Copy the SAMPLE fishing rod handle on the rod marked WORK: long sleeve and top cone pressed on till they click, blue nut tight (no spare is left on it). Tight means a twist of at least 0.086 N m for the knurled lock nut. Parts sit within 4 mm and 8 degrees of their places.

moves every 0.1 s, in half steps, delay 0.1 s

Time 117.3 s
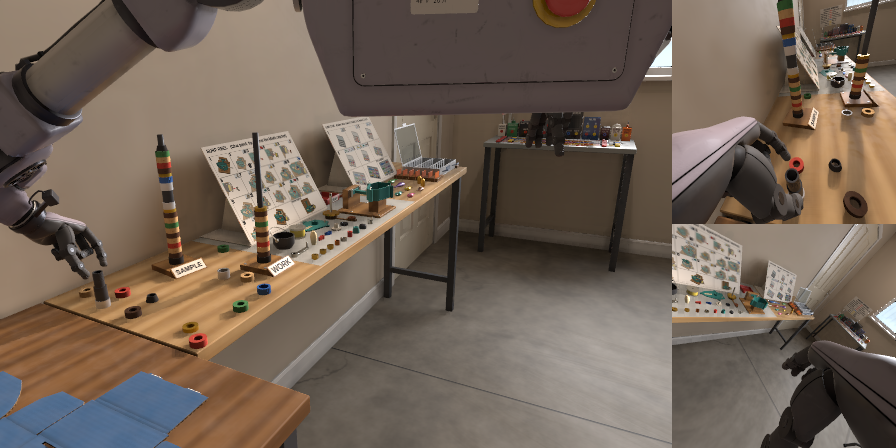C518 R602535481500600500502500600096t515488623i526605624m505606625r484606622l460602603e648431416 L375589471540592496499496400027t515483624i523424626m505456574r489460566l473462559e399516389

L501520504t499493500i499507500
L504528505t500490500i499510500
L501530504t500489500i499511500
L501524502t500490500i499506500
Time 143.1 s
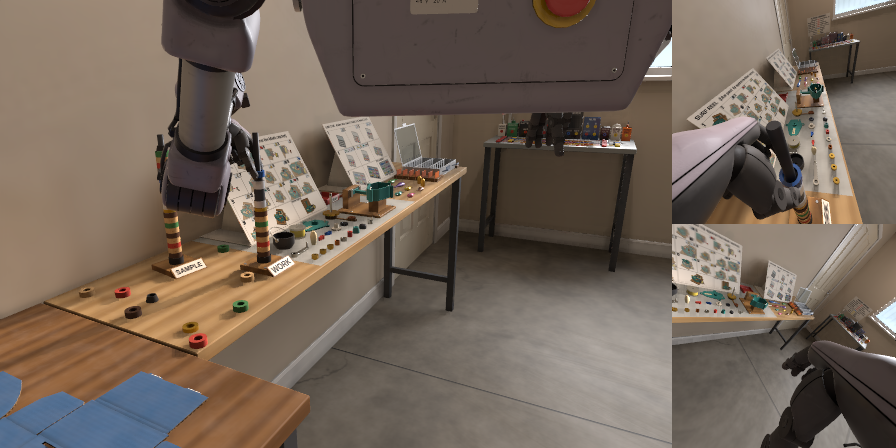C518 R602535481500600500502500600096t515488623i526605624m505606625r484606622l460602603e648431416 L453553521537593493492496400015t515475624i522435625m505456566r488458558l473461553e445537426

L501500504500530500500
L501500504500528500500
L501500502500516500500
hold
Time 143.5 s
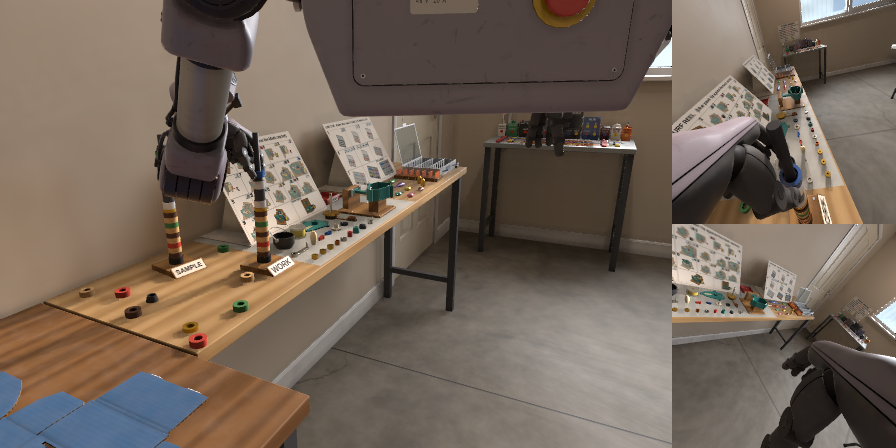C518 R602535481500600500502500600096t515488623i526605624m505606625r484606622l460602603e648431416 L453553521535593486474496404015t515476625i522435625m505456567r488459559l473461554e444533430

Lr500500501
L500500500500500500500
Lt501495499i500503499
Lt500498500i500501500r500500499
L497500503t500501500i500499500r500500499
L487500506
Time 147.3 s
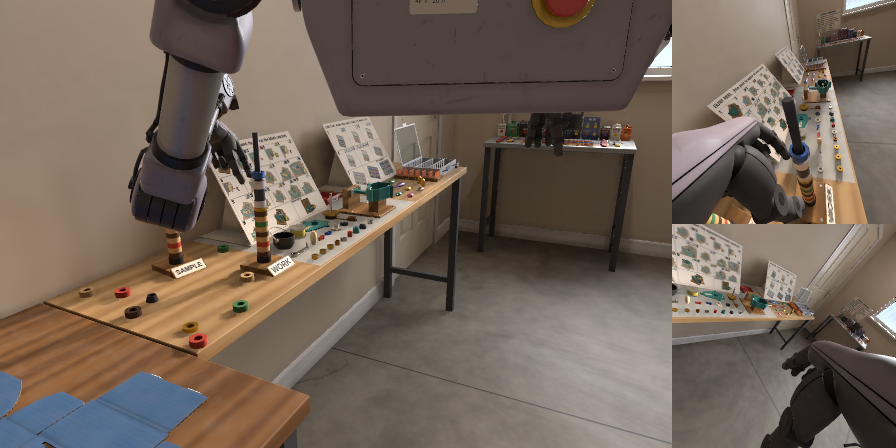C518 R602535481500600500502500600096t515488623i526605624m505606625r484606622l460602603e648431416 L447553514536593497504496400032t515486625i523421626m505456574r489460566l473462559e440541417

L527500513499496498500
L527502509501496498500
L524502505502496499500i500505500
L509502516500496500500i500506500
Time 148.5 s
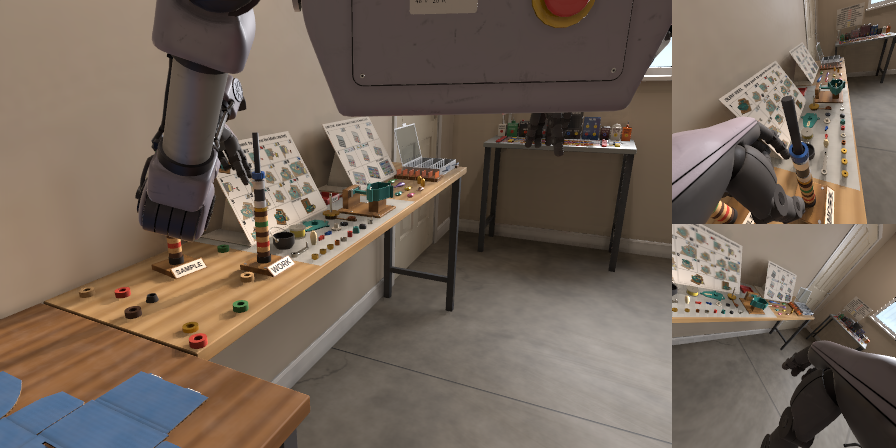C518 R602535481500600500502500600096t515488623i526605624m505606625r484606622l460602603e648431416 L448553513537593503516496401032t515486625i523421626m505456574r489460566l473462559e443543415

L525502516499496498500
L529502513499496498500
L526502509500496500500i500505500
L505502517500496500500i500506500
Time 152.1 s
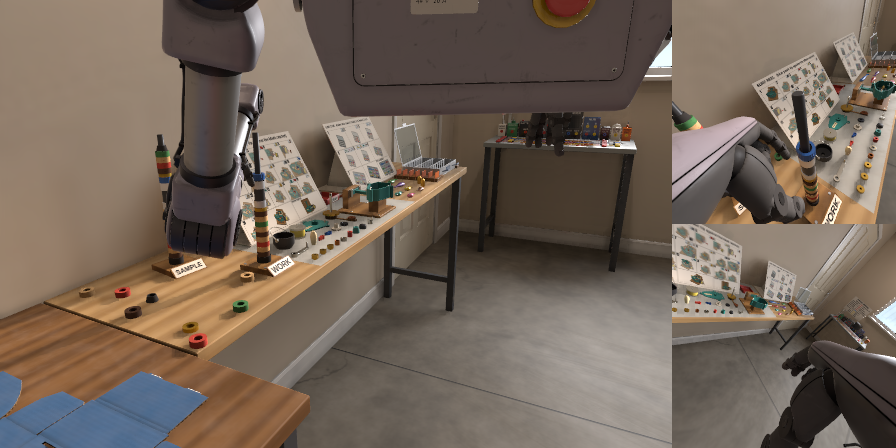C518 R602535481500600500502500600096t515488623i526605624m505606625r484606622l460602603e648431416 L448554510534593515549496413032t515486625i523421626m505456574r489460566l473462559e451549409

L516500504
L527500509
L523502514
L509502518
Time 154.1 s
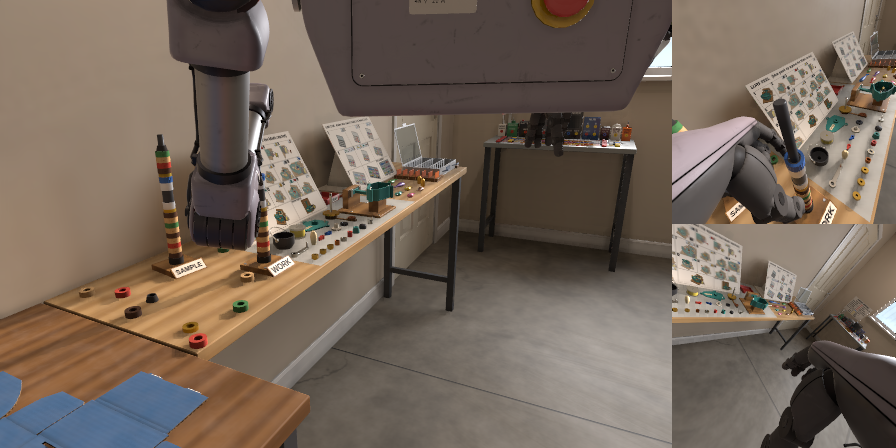C518 R602535481500600500502500600096t515488623i526605624m505606625r484606622l460602603e648431416 L453555515534593515549496413034t515486625i524417626m505456574r489460566l473462559e459548415

L499500519i500506499
L478502517i500506499
L467500478
L473500441i500500501
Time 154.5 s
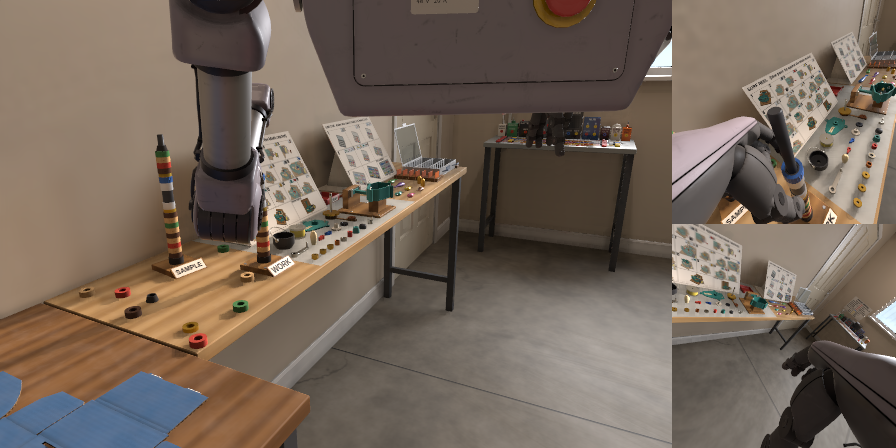C518 R602535481500600500502500600096t515488623i526605624m505606625r484606622l460602603e648431416 L450555517535593515549496413031t515486625i523423625m505456574r489460566l473462559e456547416

L498502449i500499501
L523502487
L523498516
L509500523
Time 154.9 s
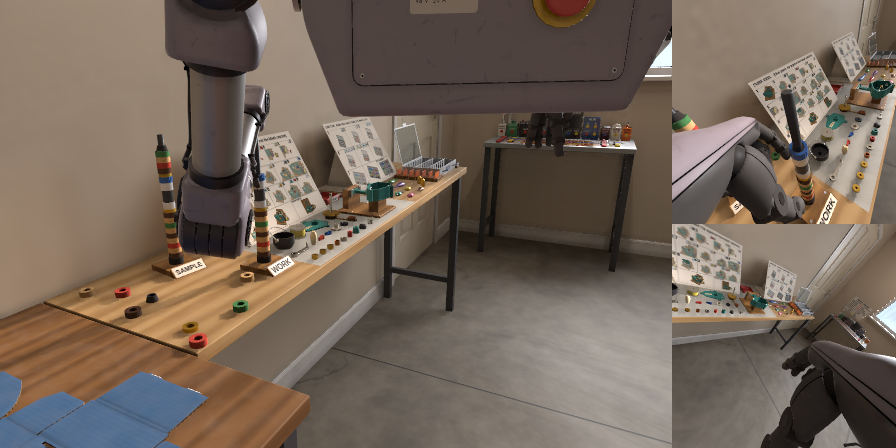C518 R602535481500600500502500600096t515488623i526605624m505606625r484606622l460602603e648431416 L451555511534593515550496413032t515486625i523422626m505456574r489460566l473462559e456549411

L511500524i500499500
L517500524
L523500521
L519500517i500505500
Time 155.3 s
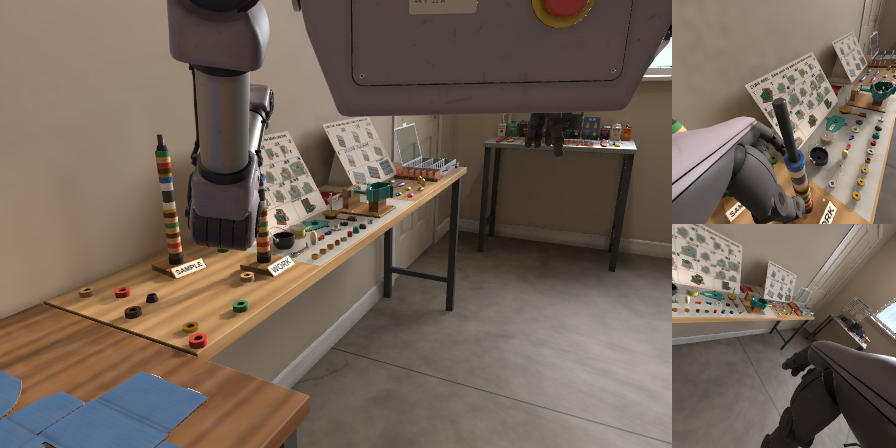C518 R602535481500600500502500600096t515488623i526605624m505606625r484606622l460602603e648431416 L453555515534593515549496413034t515486625i524417626m505456574r489460566l473462559e460548415

L499500519
L475502515i500506499
L464500477
L470500440i500500499
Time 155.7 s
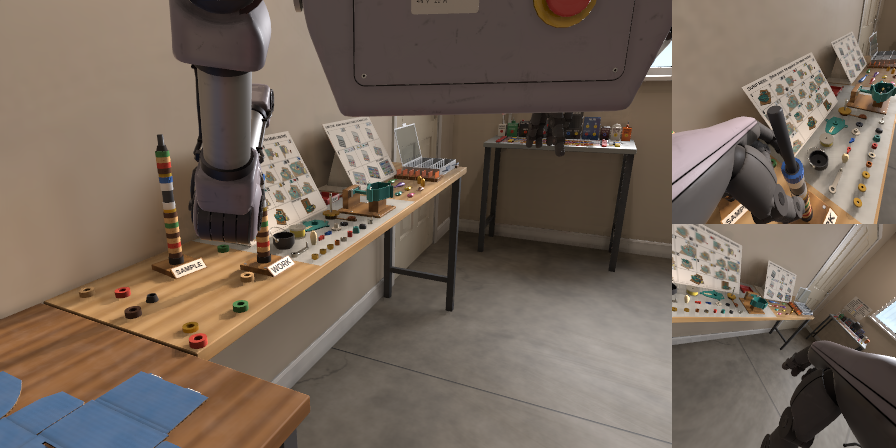C518 R602535481500600500502500600096t515488623i526605624m505606625r484606622l460602603e648431416 L450555516534593515549496413031t515486625i523423625m505456574r489460566l473462559e456547415

L485502446i500498501
Li500498501
hold
hold
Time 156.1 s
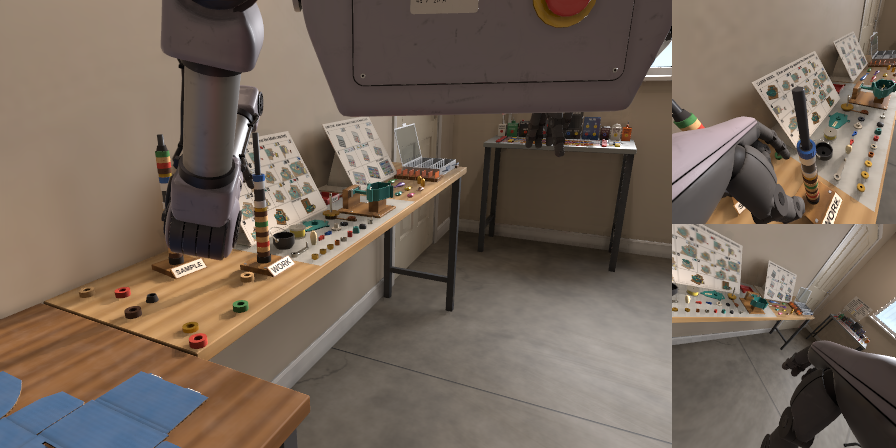C518 R602535481500600500502500600096t515488623i526605624m505606625r484606622l460602603e648431416 L448555510534593515549496413032t515486625i523421626m505456574r489460566l473462559e451549409

L501502525t500498500i500502500
L504500549t500495500i500506500
L513498552t499491500i499509500
L523500535t500489500i499511500
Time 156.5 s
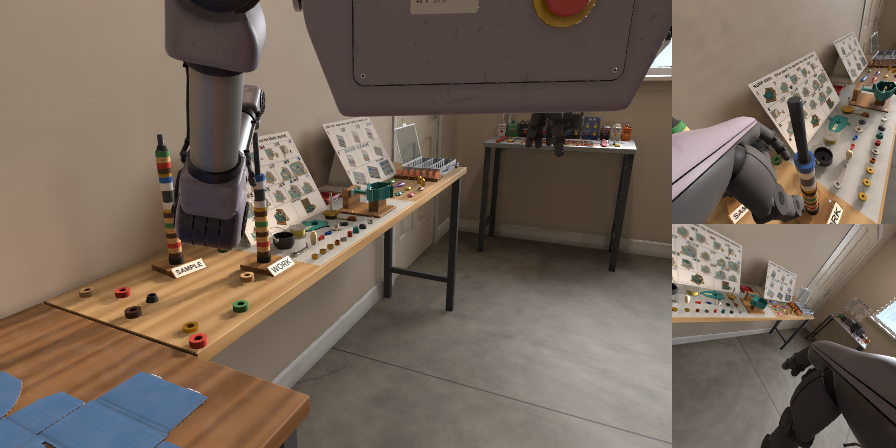C518 R602535481500600500502500600096t515488623i526605624m505606625r484606622l460602603e648431416 L449555517535593515549495413025t515482625i523427626m505456574r489460566l473462559e455546416

L523502516t500490500i500506500
L517500508t500496500i499505500
L507500504t500500499i500503499
L504500501500502500500t501492498i499511497m500500499r500500499l500500499
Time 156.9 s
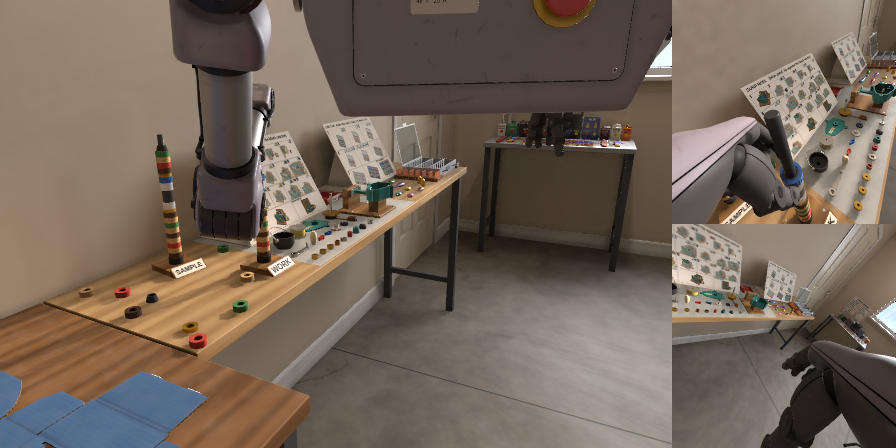C518 R602535481500600500502500600096t515488623i526605624m505606625r484606622l460602603e648431416 L452555520534593515549496413015t515475625i522433626m505456574r489460566l473462559e459546419

L502500501500516500500t502483495i499518494m500500497r500500497l500500497
L499500502500530500500t502479494i498522492
L499500502500536500500t503480494i498522492m500500497r500500497
L499498504500538500500t503479493i498523491m500500497r500500497l500500498
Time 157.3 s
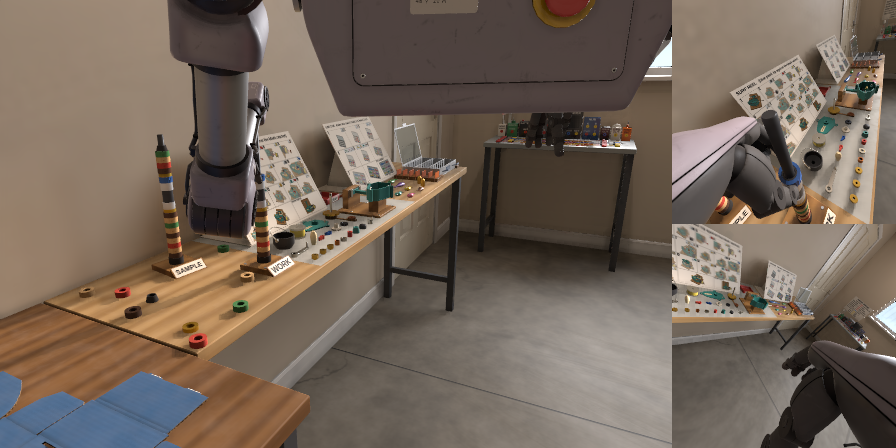C518 R602535481500600500502500600096t515488623i526605624m505606625r484606622l460602603e648431416 L453555520536593508533496406012t515473624i522435625m505456571r489460563l473462557e454544420

L501498504500540500500i498522492m500500497l500500498
L501498502502540499500t501480494i498521493m500500497r500500497l500500498
L501498504501538498500t501481494i498520493m500500497r500500497l500499498
L499500502499538498500t501482495m500500497l500499498
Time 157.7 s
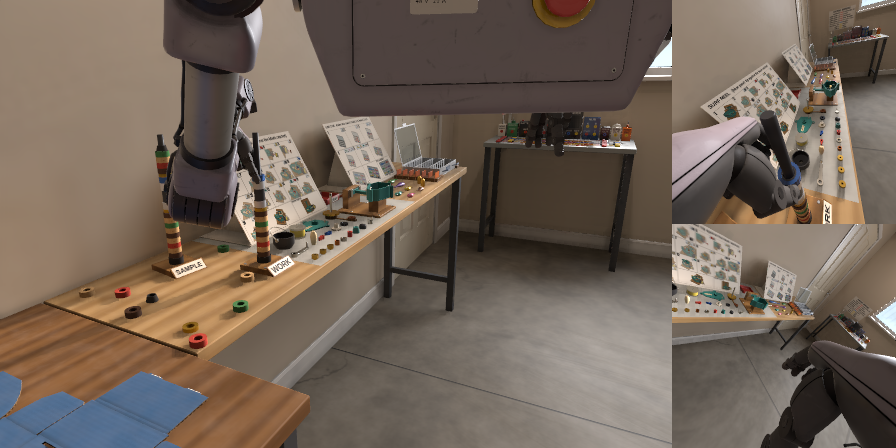C518 R602535481500600500502500600096t515488623i526605624m505606625r484606622l460602603e648431416 L453555520537593498505496400013t516473624i522435626m505456567r489460559l473462554e447540423

L499500502500540500500t501484496i499517495m500500497r500499497l500499498
L499500502500536500500t500486496i499515495m500500497l500499498
L501498502500522500500t499488497i499513496l500499498
L498498501t498489497i499511496m500499498r500499499
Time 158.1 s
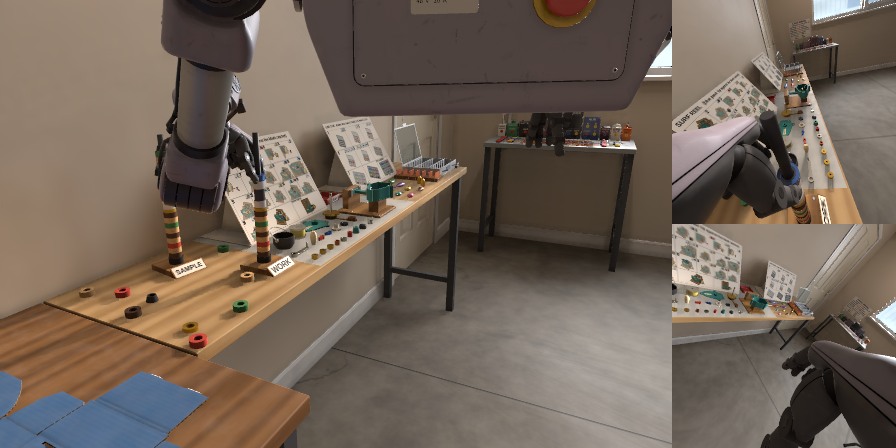C518 R602535481500600500502500600096t515488623i526605624m505606625r484606622l460602603e648431416 L453555521536593489481496402013t517474624i522435626m505456564r488459557l472460552e444536427

Lt498490497i499510497r500498499l500499499
hold
Lt498489497
Lt498494499i500504500
Lt498508502i501489503m500501503r500501502l500500501
Lt499525502i503470502m500501506r500502505l500501503
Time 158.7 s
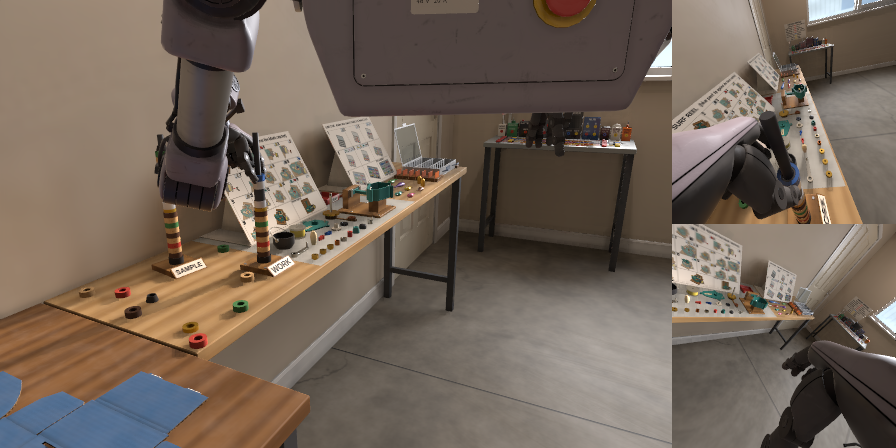C518 R602535481500600500502500600096t515488623i526605624m505606625r484606622l460602603e648431416 L453555521536593489481496402015t515474624i522434626m505455563r488457556l472460551e444536427

Lt500533500i504465499m500503508r500500506l501503505
Lt501527498i502474496m500501508r500500507l500501505
Lt500518496i501487496m500500506r500501505l500501505
Lr500502504l500501504
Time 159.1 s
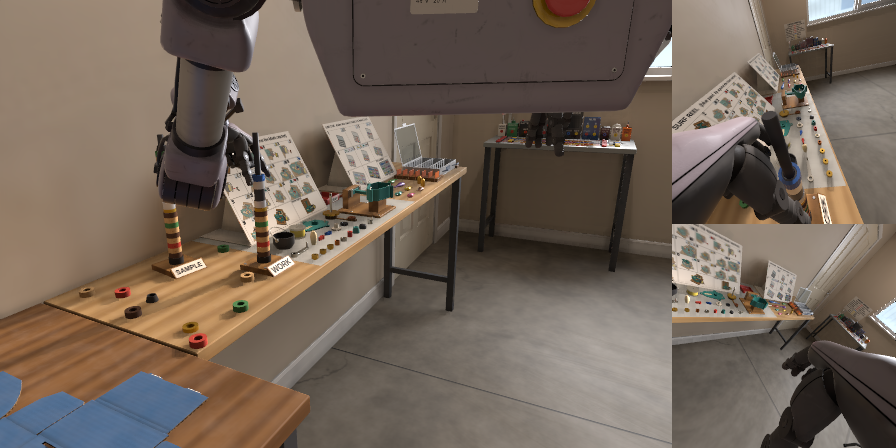C518 R602535481500600500502500600096t515488623i526605624m505606625r484606622l460602603e648431416 L453555521536593489480496402062t515506625i525401626m505458572r488458563l473462556e444536427

hold
hold
Lt501500500
hold
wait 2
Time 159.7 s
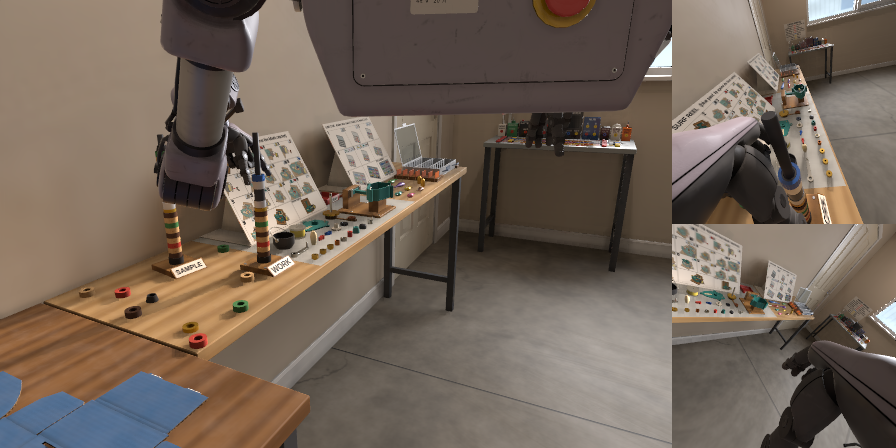C518 R602535481500600500502500600096t515488623i526605624m505606625r484606622l460602603e648431416 L453555521536593489480496402069t515512623i525399626m505457574r489460566l473463559e444536427

hold
L488504503t500492502i500500499
L476510503t500489502i500503500
L455522496500496500500t499487501i499506499
L441534484500494500500t500488497i500506499
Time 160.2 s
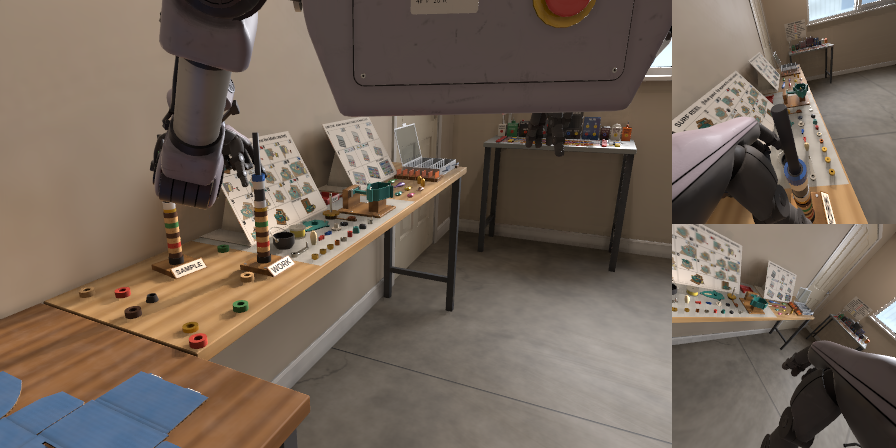C518 R602535481500600500502500600096t515488623i526605624m505606625r484606622l460602603e648431416 L448557521536593489481496402056t515502625i525404627m505457574r489460566l473463559e441535426

L437544460500492500500t500490493
L437550439502488499500t500490489i499505497
L448554421502486499500t500491486i499507493
L458554412502486499500t500490490i499509489
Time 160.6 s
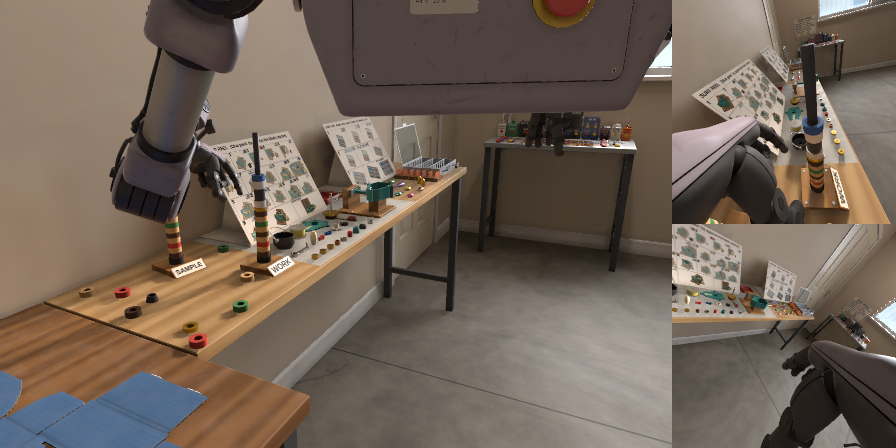C518 R602535481500600500502500600096t515488623i526605624m505606625r484606622l460602603e648431416 L435568509537593493489497401038t515488614i524413623m505457574r489460566l473463559e428538410

L468550411502488499500t500496494i499509486
L474552408502490499500t500496498i499509490
L482550407502492499500t500497499i500503498
L487550404499494498500t501493500i500504500m500500498r500500498l500499498
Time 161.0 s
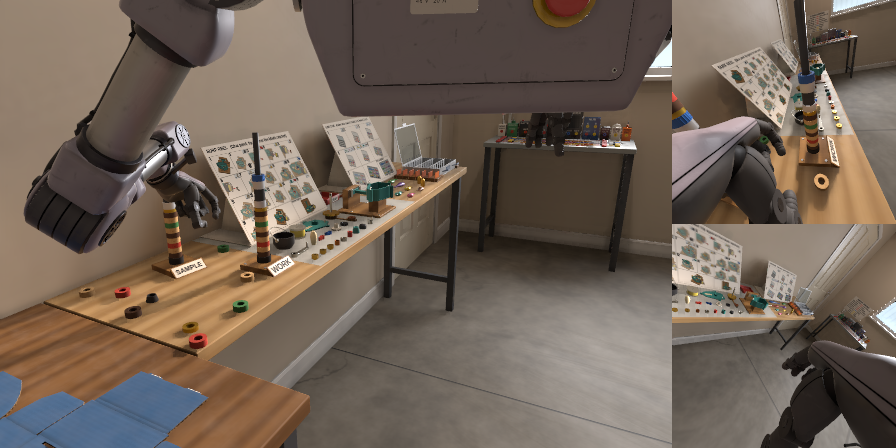C518 R602535481500600500502500600096t515488623i526605624m505606625r484606622l460602603e648431416 L429579490537593497497498400026t515482608i524424610m505457574r489460566l473463559e415536385

L492548405499496498500t500499500i500501499m500499500r500500501l500500501
L493548404i500499499r500500501l500500501
L500550404t500499500i500503498m500500499r500499500l500500501
L502548406t500501501i500502500m500500501r500500501
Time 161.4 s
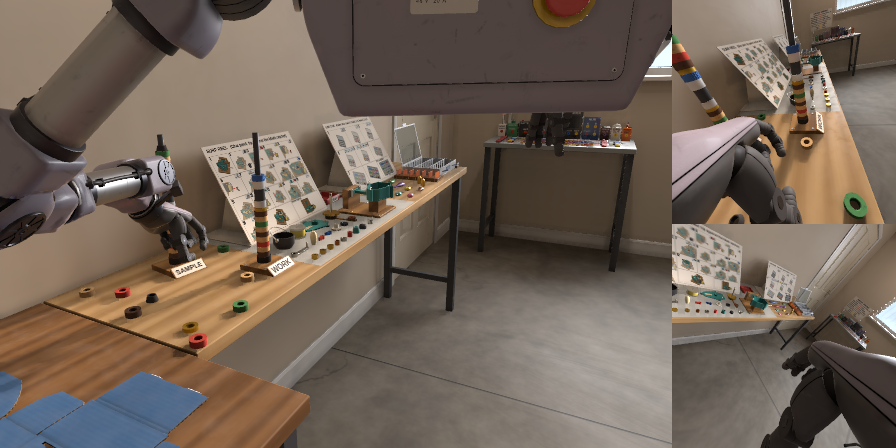C518 R602535481500600500502500600096t515488623i526605624m505606625r484606622l460602603e648431416 L428589469537593498499498400024t516480608i524425610m505456574r489460566l473463560e406526366

L503548410t500501500r500501500
L505546415m500500501r500501500
L506542427
L507534444
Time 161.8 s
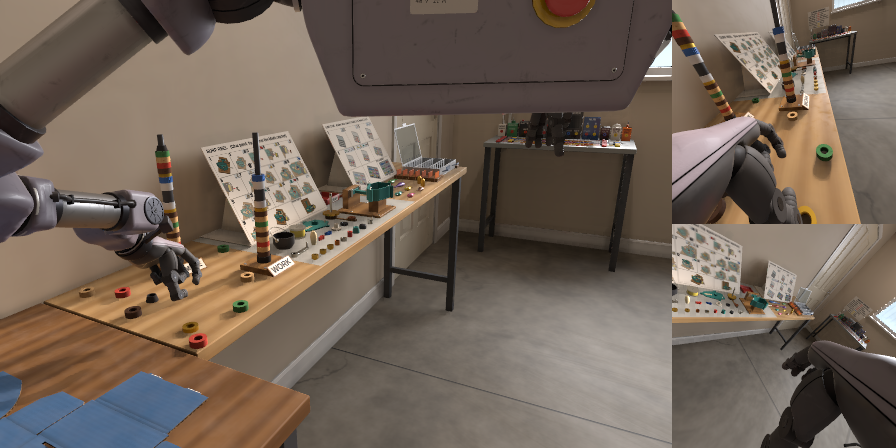C518 R602535481500600500502500600096t515488623i526605624m505606625r484606622l460602603e648431416 L429599451538593498499498400024t516480608i523427610m505456574r489460566l473462559e404519354

L506528461
L503524474
L501520489
L501516498
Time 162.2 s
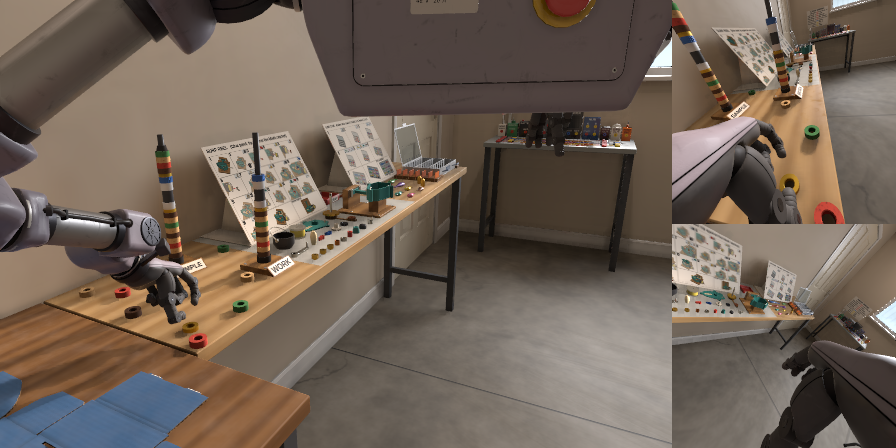C518 R602535481500600500502500600096t515488623i526605624m505606625r484606622l460602603e648431416 L429604445538593498499498400024t516480608i523427610m505456574r489460566l473462559e406521350

L501510502
L498506501
L498504501
hold
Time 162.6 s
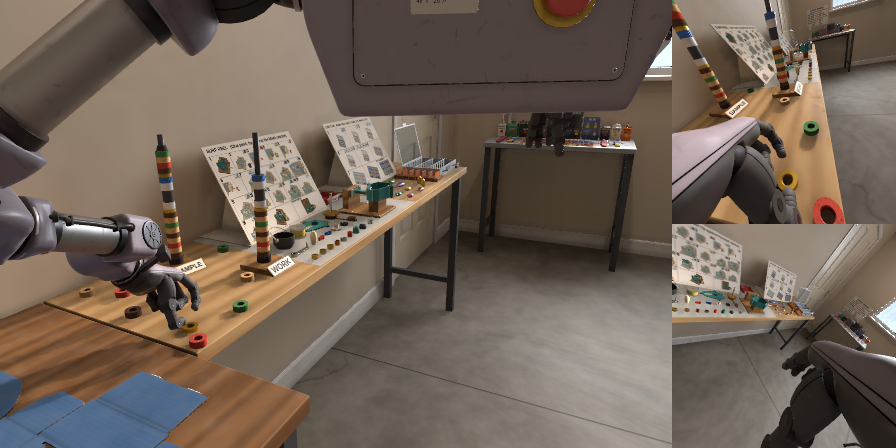C518 R602535481500600500502500600096t515488623i526605624m505606625r484606622l460602603e648431416 L429606445538593498499498400024t516480608i523427610m505456574r489460566l473462559e408522350

hold
hold
L498508501
L499520502
L501528504
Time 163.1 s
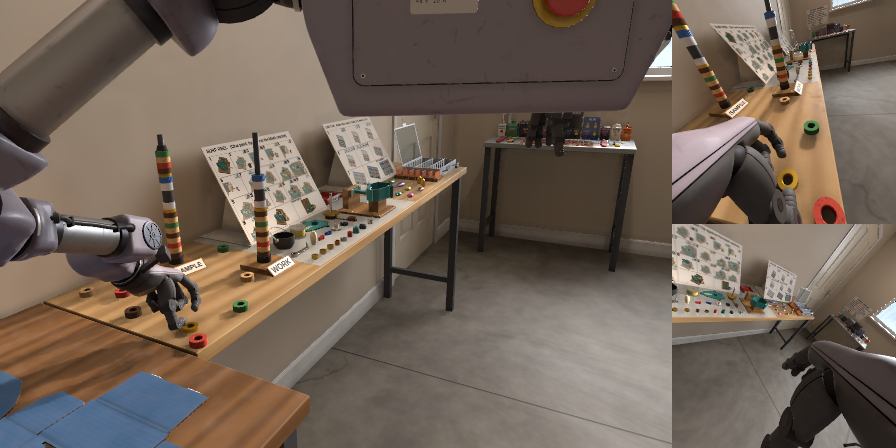C518 R602535481500600500502500600096t515488623i526605624m505606625r484606622l460602603e648431416 L429607445538593498499498400024t516480608i523427610m505456574r489460566l473462559e409525350

L501528504
L501522502
L500514500
hold
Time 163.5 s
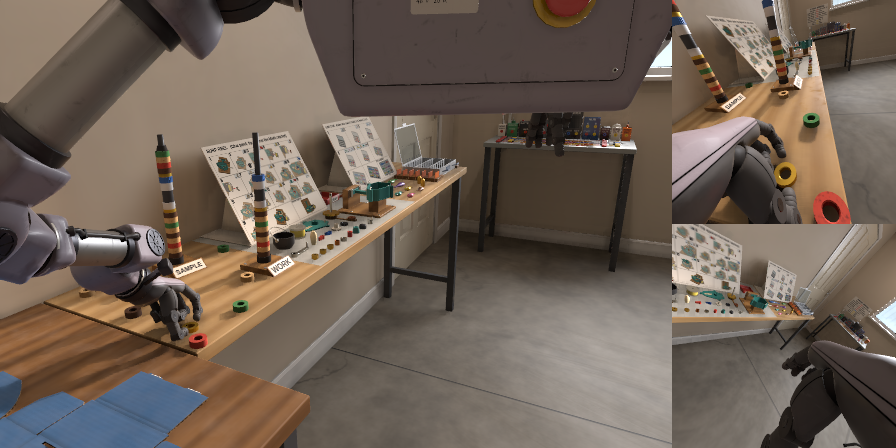C518 R602535481500600500502500600096t515488623i526605624m505606625r484606622l460602603e648431416 L429612446538592498499498400024t516480608i523427610m505456574r489460566l473462559e413529351

Lt499500501i500499500
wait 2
Lt499496501i500503500
L499504498t499495501i499505500
hold
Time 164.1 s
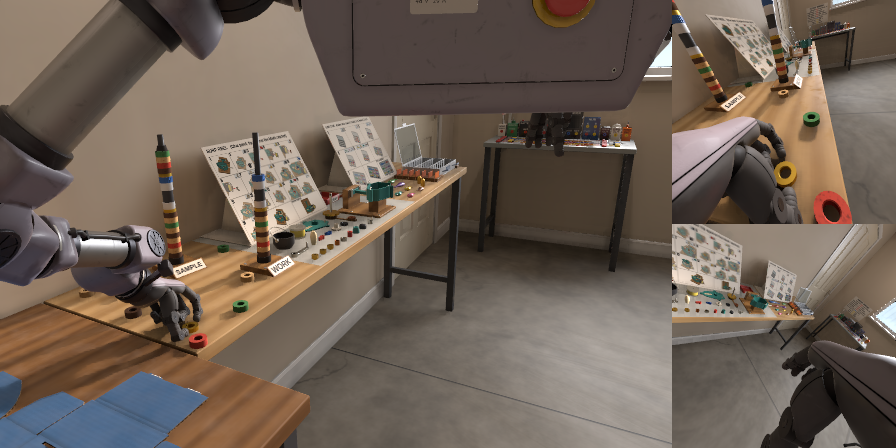C518 R602535481500600500502500600096t515488623i526605624m505606625r484606622l460602603e648431416 L429612446538593497499498400023t516480608i523428609m505456574r489460566l473462559e413529351

Li500505500
Li500504500
hold
Lt499497500
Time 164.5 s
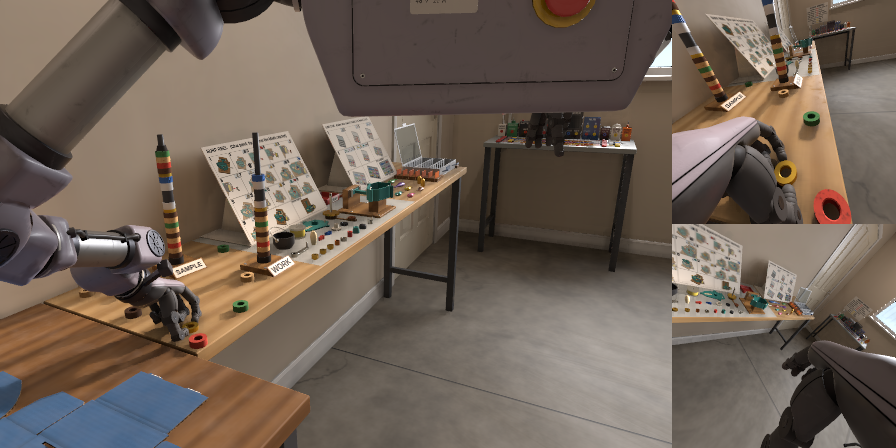C518 R602535481500600500502500600096t515488623i526605624m505606625r484606622l460602603e648431416 L429612446538593497499497400017t517477608i523434609m505456574r489460566l473462559e413529351

Lt499496500
hold
Lt499500501i500501500
Lt499498500i500503499m500500499r500499499l500500499
Lt499496499i500505498m500500497r500500497l500500497
hold
Lt499496499i500505498m500500497r500500497
Lt499496500m500500497r500500497l500500498
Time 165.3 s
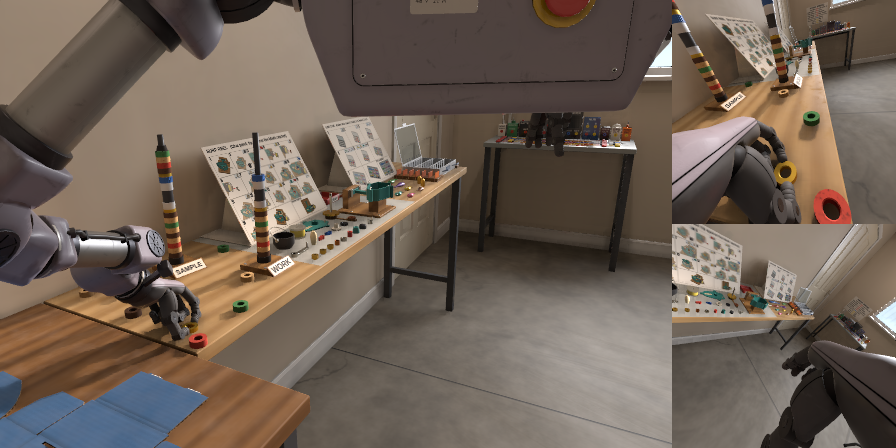C518 R602535481500600500502500600096t515488623i526605624m505606625r484606622l460602603e648431416 L429612446538593497499498400013t517474607i522436609m505456572r489460563l473462557e413529351

Lm500500497l500500498
Lm500500497r500500497l500500498
Lm500500497r500499497l500499498
hold
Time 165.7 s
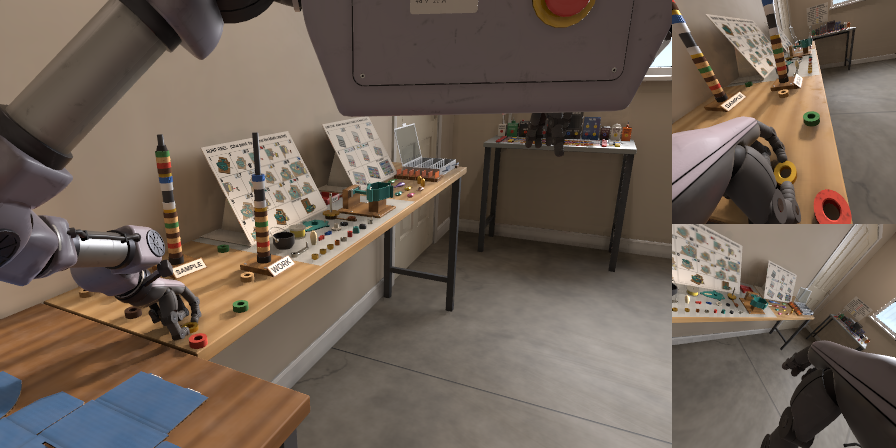C518 R602535481500600500502500600096t515488623i526605624m505606625r484606622l460602603e648431416 L429612446538593497499498400013t517474608i522436609m505456568r489460560l473462554e413529351

Lm500500497r500499498l500499498
L501500502
L501494502
L503480503m500499498r500499499l500499498
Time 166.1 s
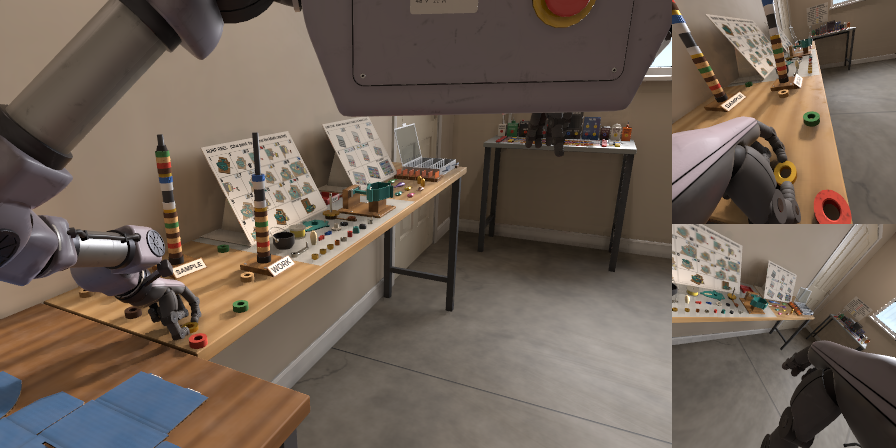C518 R602535481500600500502500600096t515488623i526605624m505606625r484606622l460602603e648431416 L429612446538593497499498400013t516474608i522436609m505456565r488459557l473461552e413529351

L504464505t501498499i500504499m500499499l500499499
L508446514t501499499i500503499m500500501r500499501l500500501
L514430527500498500500m500500503r500500502
L519416538500496500500i500503499r500501503l500501502
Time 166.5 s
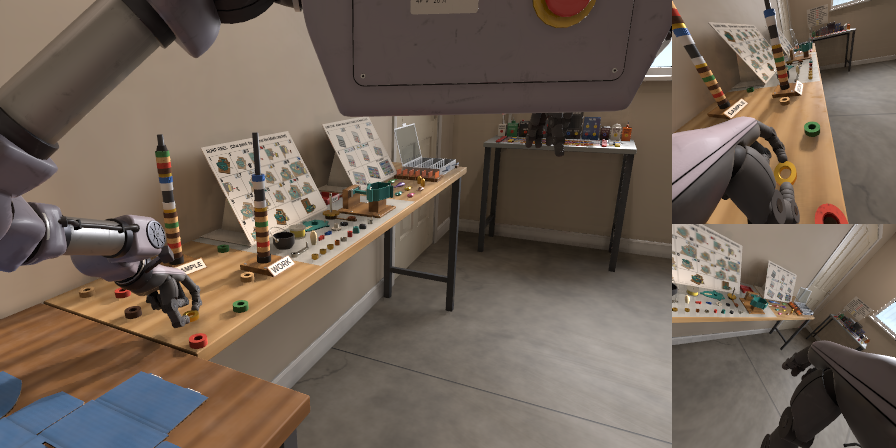C518 R602535481500600500502500600096t515488623i526605624m505606625r484606622l460602603e648431416 L430603448538593498499498400014t516474608i522435609m505456564r488458557l472461552e407522352

L522410548500496500500m500500502l500500502
L521412552500496500500i500504499
L522412556500496500500t501498499
L518414557500494500500t501497499i500505498m500500499r500499499l500500499
